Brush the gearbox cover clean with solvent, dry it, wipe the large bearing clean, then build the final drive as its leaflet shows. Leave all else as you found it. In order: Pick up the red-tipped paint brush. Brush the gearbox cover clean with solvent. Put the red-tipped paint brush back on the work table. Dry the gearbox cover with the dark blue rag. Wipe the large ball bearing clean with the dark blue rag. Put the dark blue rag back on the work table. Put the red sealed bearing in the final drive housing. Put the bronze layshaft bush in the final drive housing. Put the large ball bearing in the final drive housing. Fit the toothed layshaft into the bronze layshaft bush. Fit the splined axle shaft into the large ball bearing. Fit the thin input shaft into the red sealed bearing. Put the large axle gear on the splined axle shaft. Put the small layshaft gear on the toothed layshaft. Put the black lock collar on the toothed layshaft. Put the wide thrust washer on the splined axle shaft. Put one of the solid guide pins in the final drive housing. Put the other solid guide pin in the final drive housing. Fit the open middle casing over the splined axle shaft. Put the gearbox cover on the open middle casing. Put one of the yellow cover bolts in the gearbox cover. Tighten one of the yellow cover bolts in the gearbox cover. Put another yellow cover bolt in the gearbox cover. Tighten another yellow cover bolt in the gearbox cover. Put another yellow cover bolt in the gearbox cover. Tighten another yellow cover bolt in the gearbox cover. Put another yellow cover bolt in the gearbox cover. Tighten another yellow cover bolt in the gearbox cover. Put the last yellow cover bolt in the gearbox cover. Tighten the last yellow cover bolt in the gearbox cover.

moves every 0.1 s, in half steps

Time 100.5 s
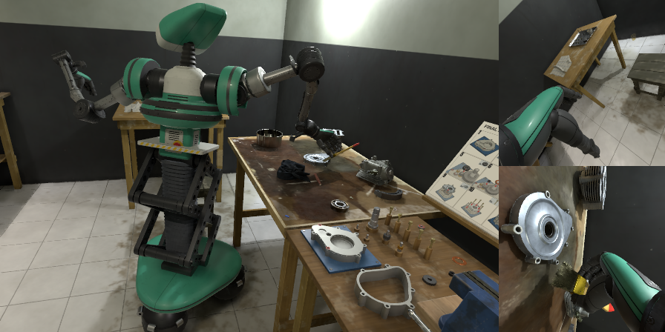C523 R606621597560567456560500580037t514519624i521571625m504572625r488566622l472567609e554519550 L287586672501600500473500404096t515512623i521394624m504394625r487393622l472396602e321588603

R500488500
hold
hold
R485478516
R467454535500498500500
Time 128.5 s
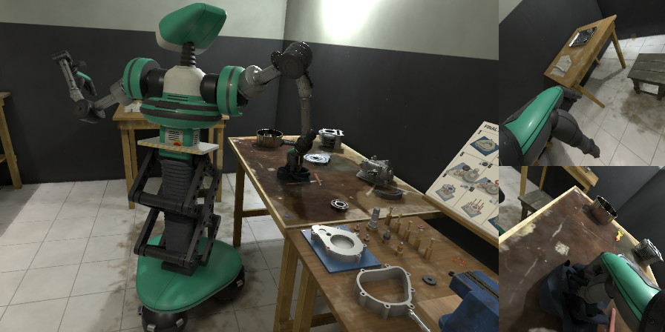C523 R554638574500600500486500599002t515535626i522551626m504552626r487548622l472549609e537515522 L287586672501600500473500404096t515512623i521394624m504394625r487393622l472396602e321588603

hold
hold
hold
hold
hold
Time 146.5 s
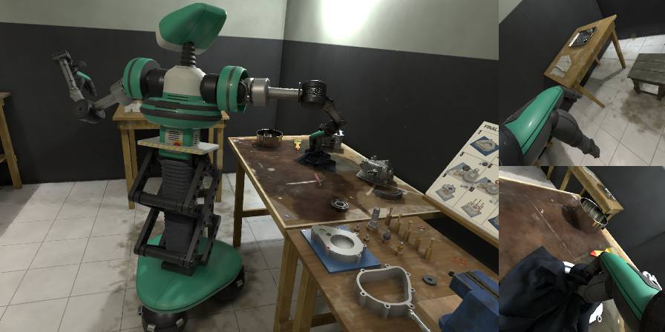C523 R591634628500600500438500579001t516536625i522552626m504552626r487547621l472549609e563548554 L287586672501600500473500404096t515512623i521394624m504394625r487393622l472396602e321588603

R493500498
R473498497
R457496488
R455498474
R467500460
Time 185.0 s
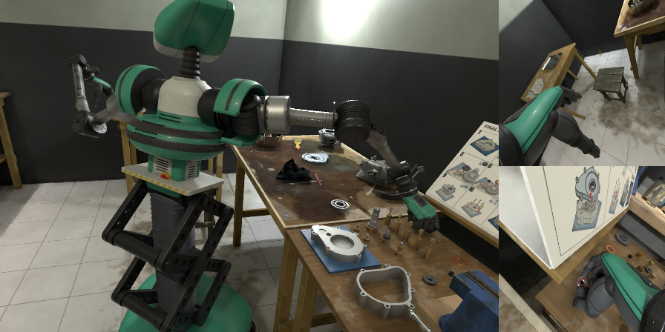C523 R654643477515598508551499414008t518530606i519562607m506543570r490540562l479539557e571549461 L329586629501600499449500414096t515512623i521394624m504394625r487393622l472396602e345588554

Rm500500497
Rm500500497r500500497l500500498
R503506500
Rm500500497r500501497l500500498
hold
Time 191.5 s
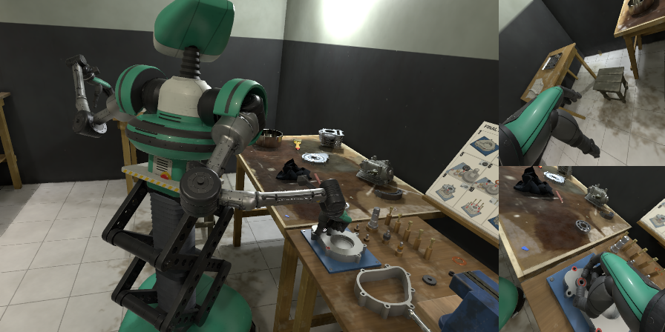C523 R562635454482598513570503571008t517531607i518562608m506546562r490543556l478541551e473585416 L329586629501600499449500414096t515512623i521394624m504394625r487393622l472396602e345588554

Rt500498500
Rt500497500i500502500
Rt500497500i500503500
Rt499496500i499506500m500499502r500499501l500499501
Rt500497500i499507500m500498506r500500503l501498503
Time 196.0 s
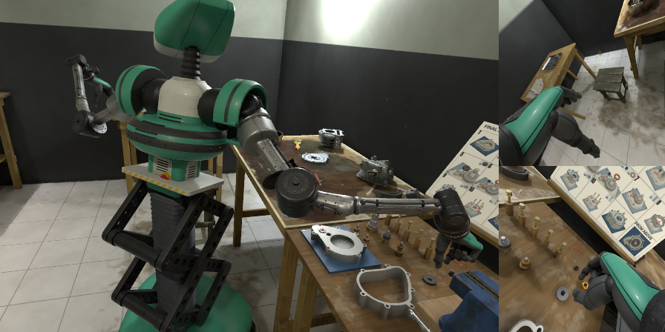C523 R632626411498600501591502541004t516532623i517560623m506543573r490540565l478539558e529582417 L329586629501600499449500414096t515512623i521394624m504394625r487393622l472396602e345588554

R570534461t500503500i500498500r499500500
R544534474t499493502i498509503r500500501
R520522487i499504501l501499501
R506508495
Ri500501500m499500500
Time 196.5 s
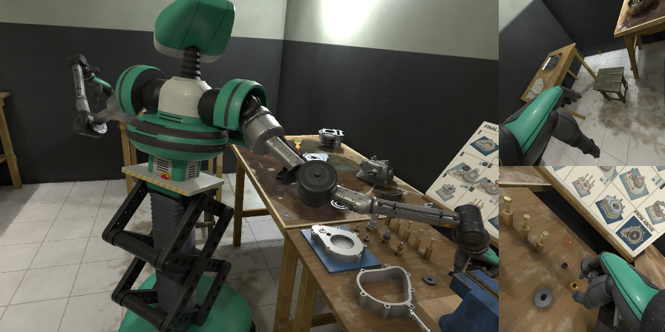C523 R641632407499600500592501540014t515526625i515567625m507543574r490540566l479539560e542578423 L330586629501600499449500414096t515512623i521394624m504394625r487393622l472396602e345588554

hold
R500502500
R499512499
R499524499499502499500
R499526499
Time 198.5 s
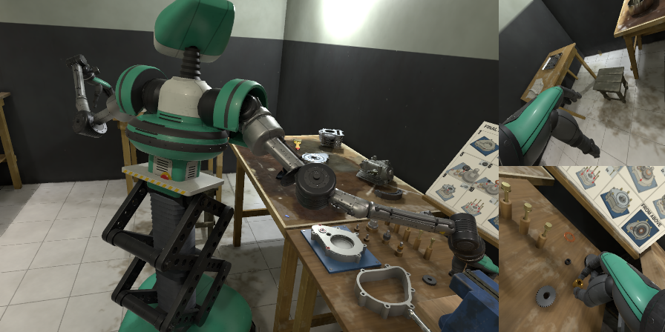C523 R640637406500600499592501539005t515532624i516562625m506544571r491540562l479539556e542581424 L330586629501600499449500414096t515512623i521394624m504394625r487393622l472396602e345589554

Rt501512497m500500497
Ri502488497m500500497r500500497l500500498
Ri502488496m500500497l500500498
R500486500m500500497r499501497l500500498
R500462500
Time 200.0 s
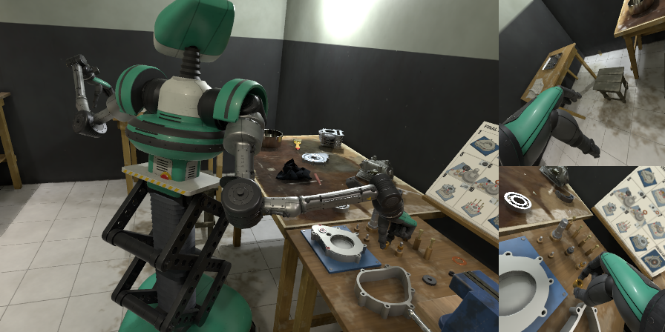C523 R596624431501600499581500559006t514532625i516561625m506545563r490543556l478542551e498589413 L330586629501600500449500414096t515512623i521394624m504394625r487393622l472396602e345588554

R394502561503484503500e409506513
R394502561503484503500e410504520
R398500560504484502500e414500524
R405502556504484502500e418492523
R424508544501488501500e433476512
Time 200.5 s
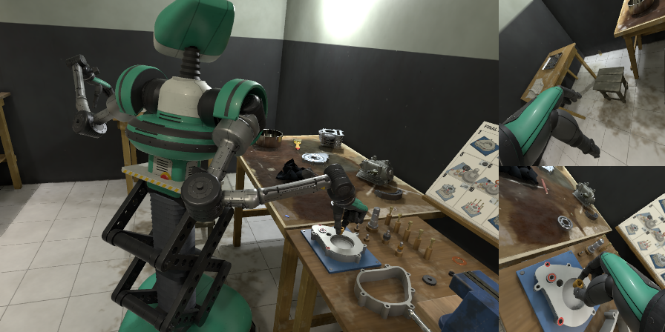C523 R570625446500600500572500569006t514532625i516561625m506545563r490543556l478542551e475589418 L329586629501600499449500414096t515512623i521394624m504394625r487393622l472396602e345589554

R450514529501492501500e455460498
R474516516e475466493
R490510507
R499502501501498501500
hold
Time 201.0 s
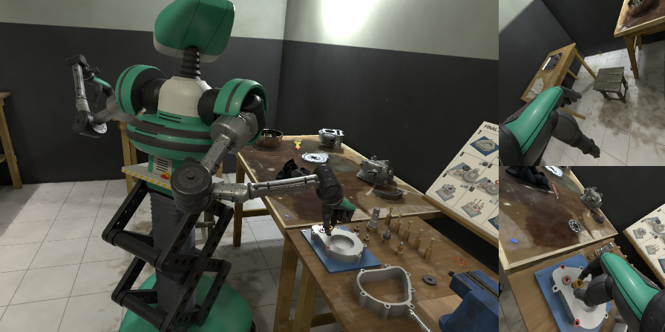C523 R565627449499600501570500571006t514532625i516561625m506545563r490543556l478542551e468583418 L330586629501600499449500414096t515512623i521394624m504394625r487393622l472396602e345588554

R500500500
R500502500t503512496
R503506500e502490493
R504508502501500501500e506486489
Re503484489
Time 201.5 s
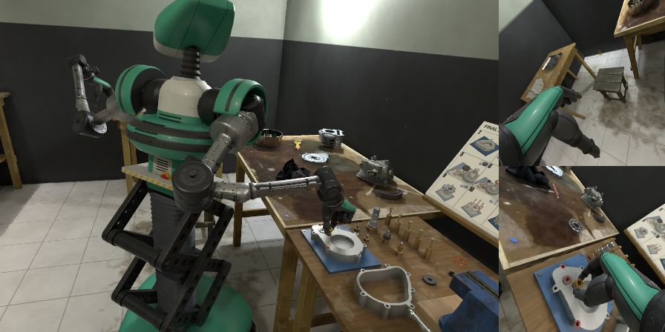C523 R565628449498600501570500572006t516532624i516561625m506545563r490543556l478542551e469581417 L329586629501600499449500414096t515512623i521394624m504394625r487393622l472396602e345588554

R501502501
R500504500
R500504500
R500504500
hold
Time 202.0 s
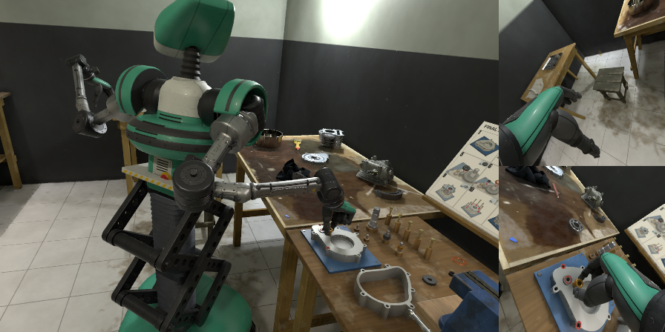C523 R566629450499600501570500572006t516532624i516561625m506545563r490543556l478542551e469580416 L329586629501600499449500414096t515512623i521394624m504394625r487393622l472396602e345589554

Rt500512497
hold
hold
R500496500
R500492500e497494497
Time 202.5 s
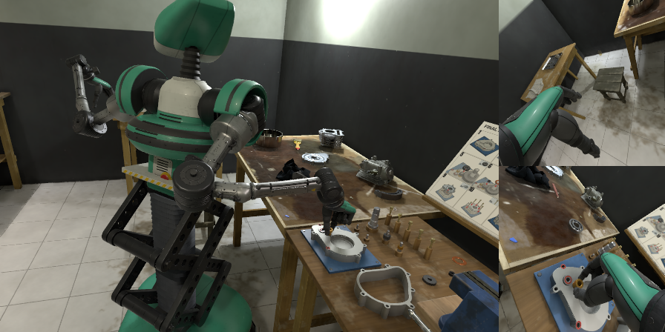C523 R566629450498600501570500571006t515532624i516561625m506545563r490543556l478542551e469580416 L330586629501600499449500414096t515512623i521394624m504394625r487393622l472396602e345589554

Re497494497
hold
R500500500
hold
hold
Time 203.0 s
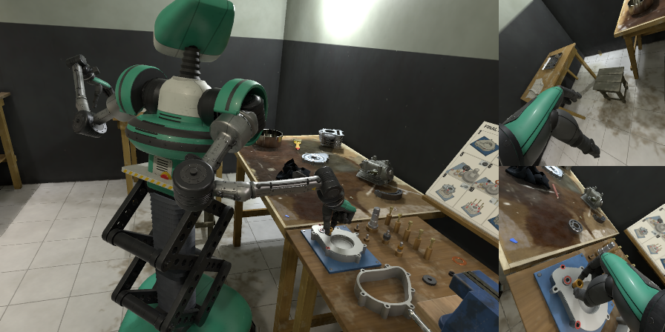C523 R565628450498600501570500571006t515532624i516561625m506545563r490543556l478542551e469580416 L330586629501600499449500414096t515512623i521394624m504394625r487393622l472396602e345588554

R500500500
R500502500500500497500
R500504500e497490497
R500504500e499484493
R501504499e503490494
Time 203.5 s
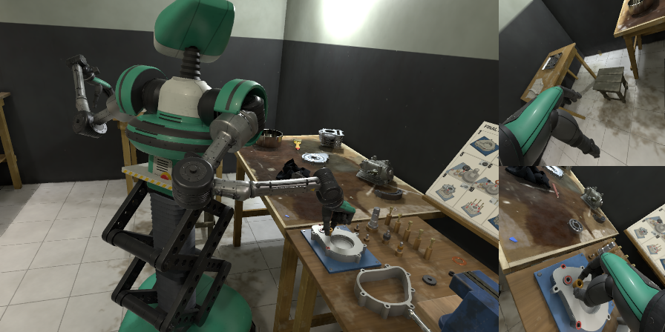C523 R566629450500600501570499572006t515532624i516561625m506545563r490543556l478542551e469578415 L330586629501600499449500414096t515512623i521394624m504394625r487393622l472396602e345589554

hold
R500502500
hold
hold
hold
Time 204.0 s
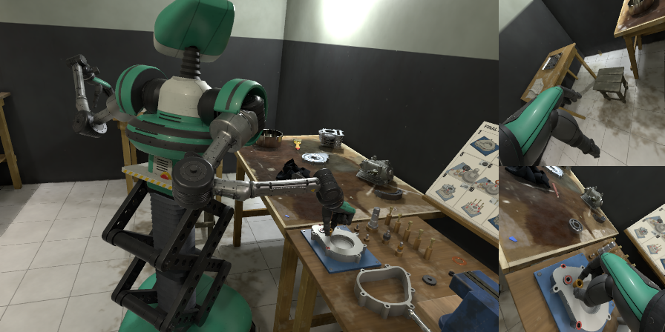C523 R566629450500600501570499572006t515532624i516561625m506545563r490543556l478542551e469578415 L329586629501600499449500414096t515512623i521394624m504394625r487393622l472396602e345588554

R500502500499500501500e500508503
R500506500500500503500e503516506
hold
hold
hold
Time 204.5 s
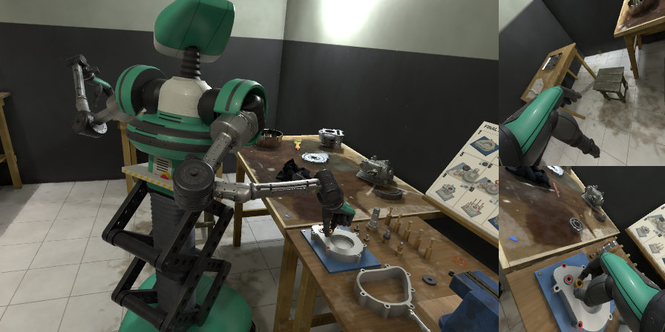C523 R565630450498600501570500571006t515532624i516561625m506545563r490543556l478542551e469580416 L330586629501600499449500414096t515512623i521394624m504394625r487393622l472396602e345588554

Rt501506499i501495499
Rt500501500i500499500
Rt500499500i500501500
Rt500498500i500501500
Rt500498500i500502500
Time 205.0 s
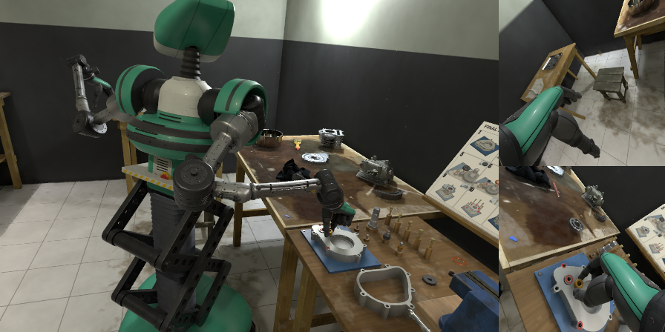C523 R566630450498600501570500572009t514530625i516563626m506545563r490543556l478542551e469580416 L329586629501600499449500414096t515512623i521394624m504394625r487393622l472396602e345588554

Rt500497500i500502500
Rt500496500i499503500
Rt501496500i500502500
Rt500498500
hold
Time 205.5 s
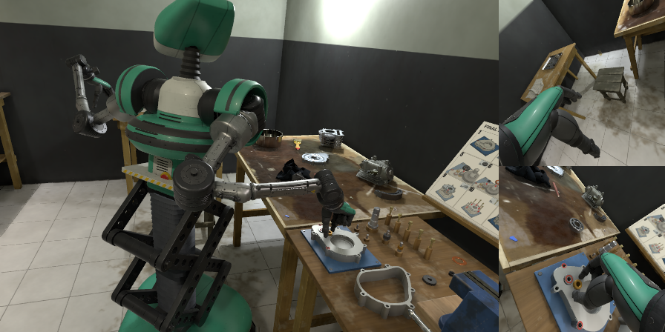C523 R566630450498600501570500572015t515526625i516566626m506545563r490543556l478542551e469580416 L329586629501600499449500414096t515512623i521394624m504394625r487393622l472396602e345588554

hold
hold
hold
hold
R501480504t500496500i499504500m500499504r500498502l500499501
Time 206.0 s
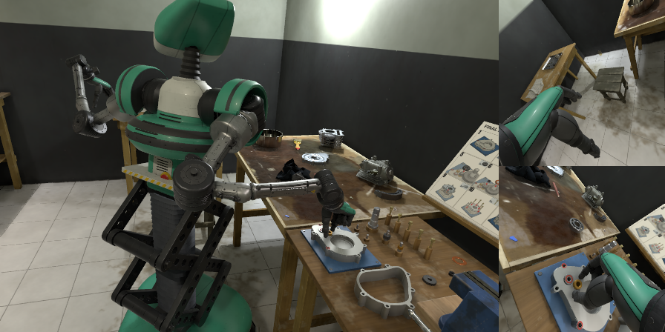C523 R565630450498600501570500571015t515526625i516566626m506545563r490542556l478542551e469580416 L329586629501600499449500414096t515512623i521394624m504394625r487393622l472396602e345588554

R505462514t500491500i499510500m500500506r500498506l501498505e507512502
R522468548t501486500i500515500m500500506r500500505l500499503e533548510
R538484584t500483500i500517500m500498504r500500503l501499505e565568512
R549494604497500500500t500484500i500516500m500499505r500500502l501499504e588554501
R550498609m500500504r500500502
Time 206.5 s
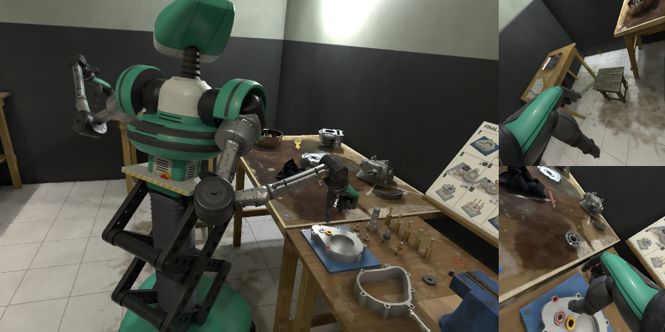C523 R574625468498600500570501572046t515505625i515589626m506543572r490541562l479539558e481590417 L330586629501600499449500414096t515512623i521394624m504394625r487393622l472396602e345588554

R548498610m500501503r500500502l500500502
R547498608r500500502
R547498608r500500502l500500501
R547500608
R543510598r500499501
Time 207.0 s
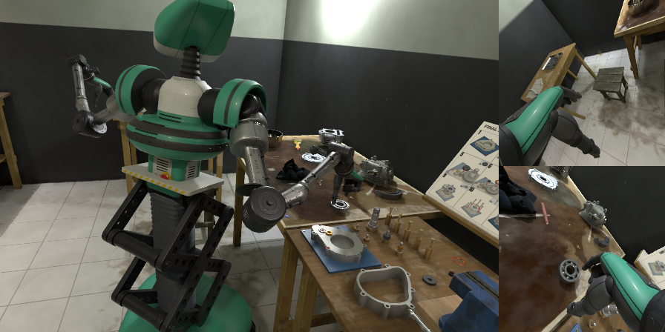C523 R586625496498600499570502572051t515502625i515592626m506544574r490541565l479539560e511596419 L330586629501600499449500414096t515512623i521394624m504394625r487393622l472396602e345588554

R536522581r500499501
R520534546500500497500
R506538516
R499526501
R499510499
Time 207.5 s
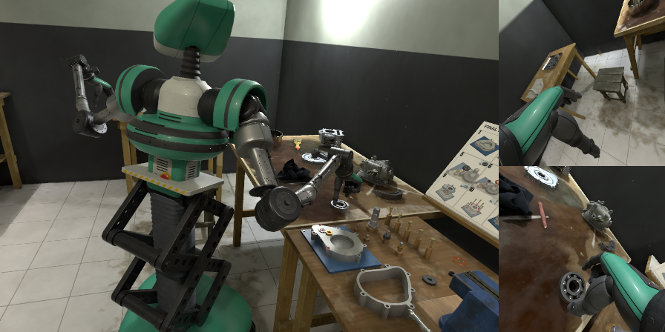C523 R590632505500600499570501572051t515502625i515592626m506544574r490540566l479539560e521598424 L329586629501600499449500414096t515512623i521394624m504394625r487393622l472396602e345588554

hold
hold
R501514499
R501526499
R501530499
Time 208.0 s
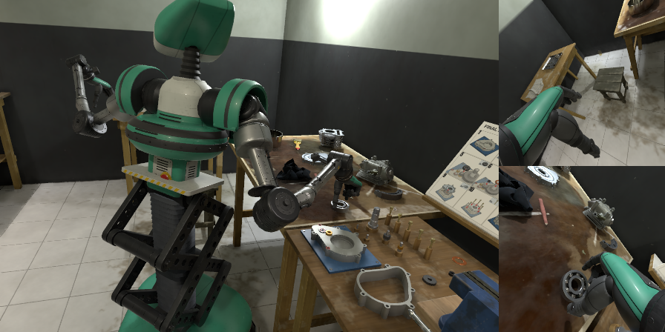C523 R590636504500600499570501572051t515502625i515592626m506544574r490540566l479539560e519599424 L329586629501600499449500414096t515512623i521394624m504394625r487393622l472396602e345588554

R500524500
R500514500
R500504500
hold
hold
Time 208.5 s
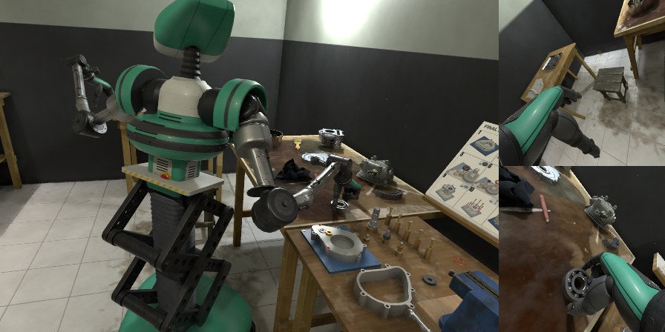C523 R590638504500600499570501572051t515502625i515592626m506544574r490540566l479539560e519599424 L330586629501600499449500414096t515512623i521394624m504394625r487393622l472396602e345588554

Rt500503500i500497500
hold
hold
Rt500503500i500497500
hold
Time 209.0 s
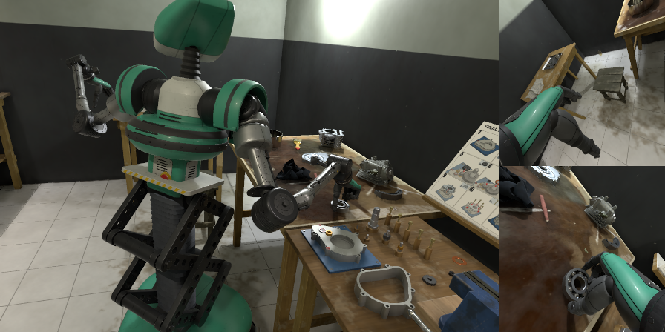C523 R590638504500600499570501572046t515505625i515588626m506544574r490540566l479539560e519599424 L330586629501600499449500414096t515512623i521394624m504394625r487393622l472396602e345588554

Rt500503500i500497500
Ri500502500
Rt500503500
Rt500498500i500501500
Rt501506500i501492500m500500499r500500499l500500499
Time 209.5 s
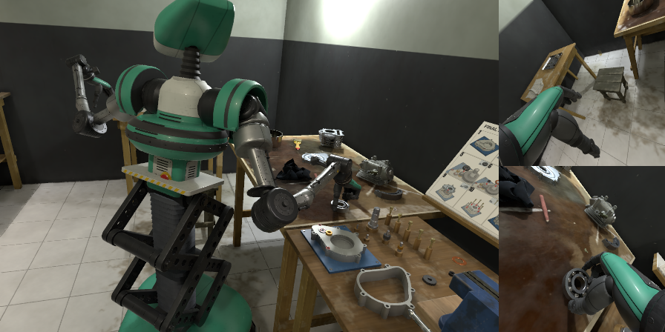C523 R590638504500600499570501572045t515506625i515589626m506544574r490540566l479539560e519599424 L329586629501600499449500414096t515512623i521394624m504394625r487393622l472396602e345588554

Rt501514499i501484499m500500497r500500497l500500497
Rt501520498i501480498l501500497
Rm500500497r500500497
Rt501521498i502479498m500500497r500500497l501501498
Rm500500497l500500498
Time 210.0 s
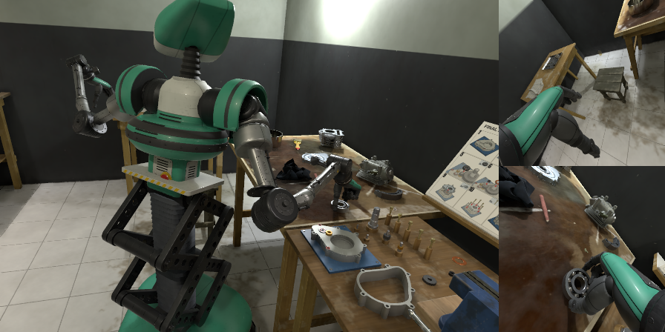C523 R590638504500600499570501572041t515509625i515586625m506544569r490540561l479540556e519599424 L330586629501600499449500414096t515512623i521394624m504394625r487393622l472396602e345588554

Rm500500497r500500497l500500498
Rm500500497r500500497l500500498
R500484500
R500454500i501479498m500500497r500501498l500501498
R497432481
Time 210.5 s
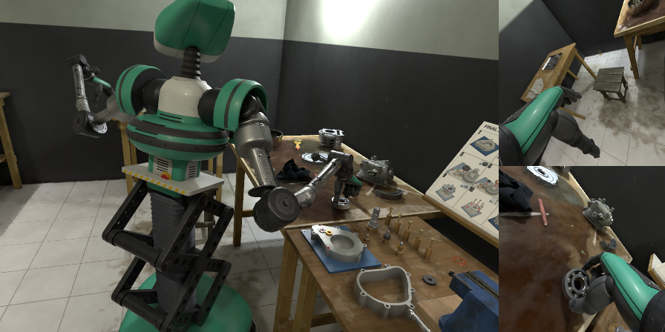C523 R591632504500600499570501571041t515509625i515585625m506544565r490540558l479540553e520599424 L330586629501600499449500414096t515512623i521394624m504394625r487393622l472396602e345588554

R486424448
R476442414500500503500m500501498r499501499l500501499
R467470389
R465492375
R465500372r500501499
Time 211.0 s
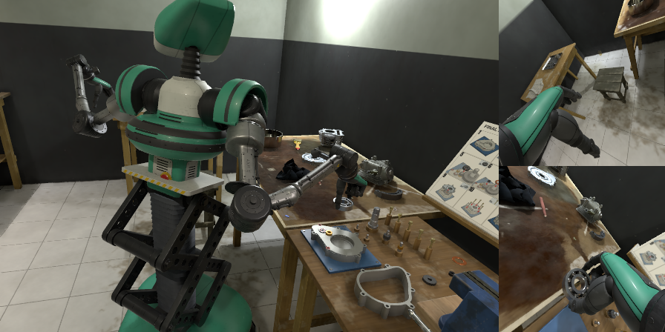C523 R583623478499600500570501571041t515509625i515585625m506545562r490541557l478541552e502595417 L330586629501600500449500414096t515512623i521394624m504394625r487393622l472396602e345588554

R465500372
R465500369
R466502374
R468504381
R475510404
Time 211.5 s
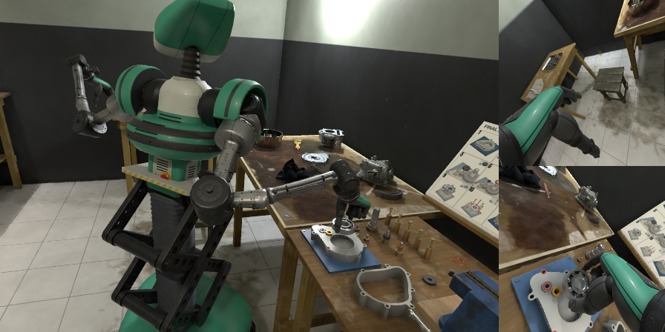C523 R574623446499600500570501571042t515509625i515585625m506545562r490542556l478542551e480590417 L330586629501600499449500414096t515512623i521394624m504394625r487393622l472396602e345588554

R484522441
R493524474
R498514491
hold
hold
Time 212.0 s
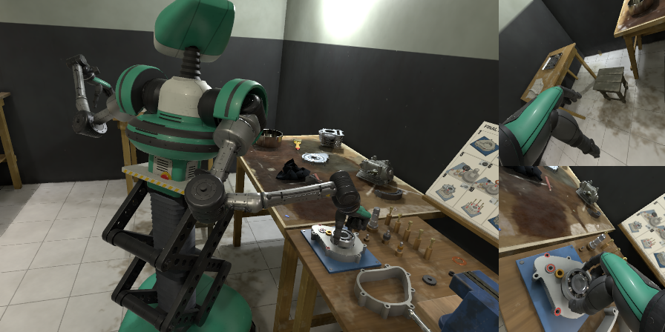C523 R573627441498600500570501571042t515509625i515585625m506545562r490542556l478542551e477590418 L330586629501600499449500414096t515512623i521394624m504394625r487393622l472396602e345588554

hold
R501502501
R504506502
R504504502
R501502501
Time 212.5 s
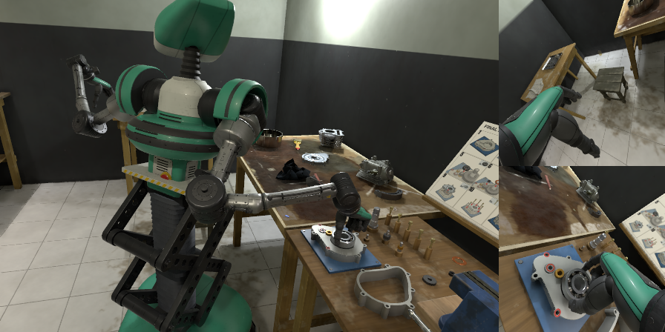C523 R574629441498600500570501571042t515509625i515585625m506545562r490542556l478542551e477590418 L330586629501600499449500414096t515512623i521394624m504394625r487393622l472396602e345588554

R499502501
R500502500
R500502500
hold
hold
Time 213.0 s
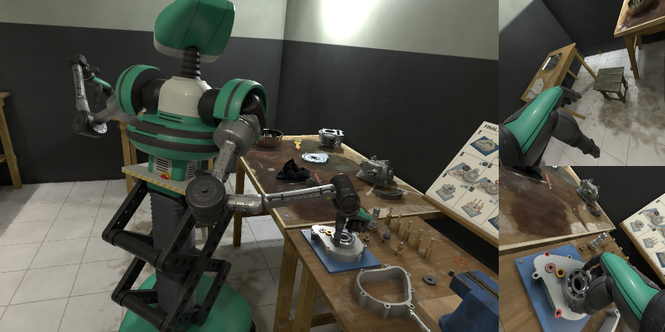C523 R574630441498600500570501571042t515509625i515585625m506545562r490542556l478542551e477590418 L330586629501600499449500414096t515512623i521394624m504394625r487393622l472396602e345588554

hold
R500500500501500501500
R499504499
hold
hold
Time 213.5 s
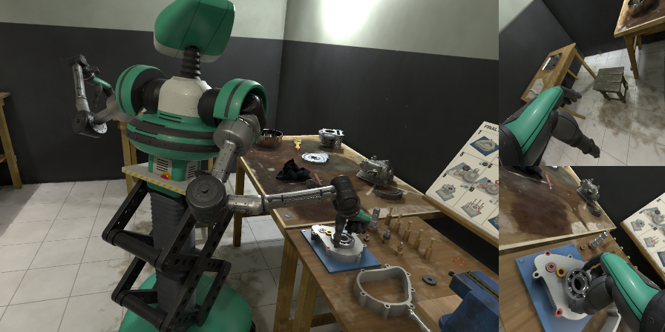C523 R573630441498600500570501571041t515509625i515585625m506545562r490542556l478542551e477590418 L330586629501600499449500414096t515512623i521394624m504394625r487393622l472396602e345588554

hold
R499500501t501511500i501489500
Rt501500500i500499500
Rt500499500i500501500
Rt500499500i500501500
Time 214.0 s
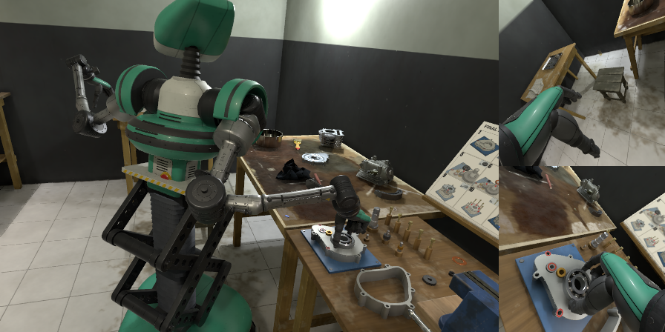C523 R573630441498600500570501571044t515507625i515588625m506545562r490542556l478542551e477590418 L330586629501600499449500414096t515512623i521394624m504394625r487393622l472396602e345588554

Rt500498500i500502500
Rt500497500i500502500
Rt500497500i500503500
Rm500499503r500499502l500499502
Rt500498500m500499507r500497503l500499504
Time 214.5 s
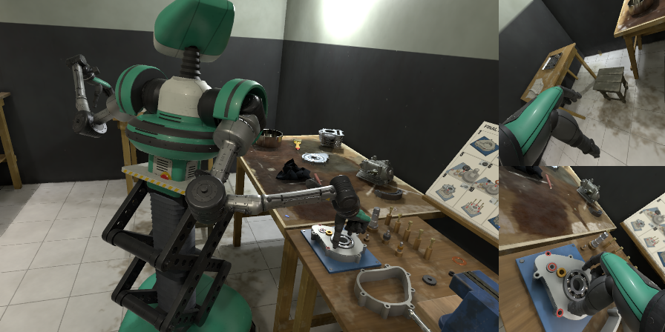C523 R573630441498600500570501571049t515504625i515591625m506544564r490541557l478541552e477590418 L329586629501600499449500414096t515512623i521394624m504394625r487393622l472396602e345588554

Rm500498507r500499506l500499503
Rm500500506r500500504l501498503
Rm500500505r500499503l501498503
Rr500500502l501499503
R504488502t500504500i500495500m500500503r500500504l500500503
